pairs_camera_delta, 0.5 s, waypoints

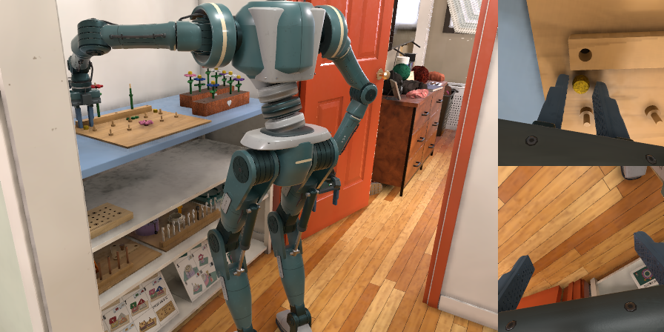R 323 168 1765, -1 93 36, -85 18 -50, 110. L -588 -152 1487, -2 94 35, 77 -21 61, 28. Base. Camera 1283, 1 -93 -36

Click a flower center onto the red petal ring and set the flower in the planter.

R: position x=+0 y=+0 z=+0 | L: position x=+0 y=+5 z=+2 grip=-28 | base forward=+0 left=+0 turn_left=+0.0
